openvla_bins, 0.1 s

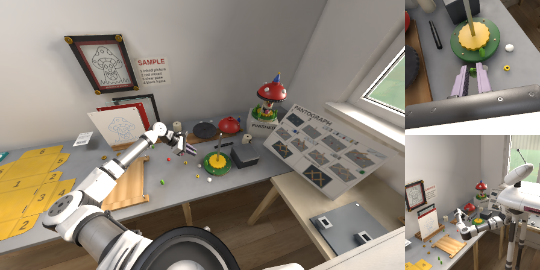R -46 90 719, 70 50 51, 5 68 -73, 16. Base. Head -16 43. Camera 1417, 0 -74 -68

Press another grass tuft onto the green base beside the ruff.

137 127 137 128 137 136 0 128 128 128 128 128
